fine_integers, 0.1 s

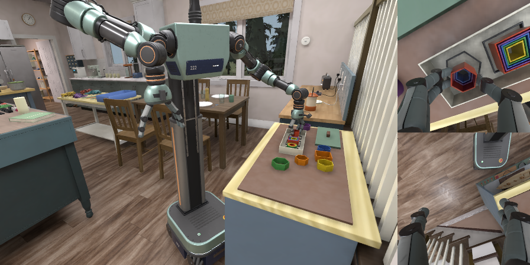R 363 -368 309, 0 0 -100, 0 100 0, 126, tips 0 -75 146, 12 74 147, -12 74 147. L 335 531 55, 0 0 -100, -6 -100 0, 39, tips 0 28 145, 12 -28 146, -12 -28 146. Base. Camera 968 -616 534, -78 51 -36, 56 82 -5
36304,-36818,30906,7,-31394,-12,12610,0,-7491,14558,1151,7365,14673,-1152,7366,14673,33487,53117,5549,-31356,1017,-59,3932,0,2814,14506,1151,-2815,14633,-1151,-2841,14631,0,0,0

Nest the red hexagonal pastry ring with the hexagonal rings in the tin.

36295,-36832,30902,7,-31396,2,12610,0,-7487,14560,1151,7360,14675,-1152,7360,14675,33559,53109,4958,-31350,1008,-74,2464,0,1754,14259,1152,-2012,14506,-1151,-2040,14506,1,-18,2
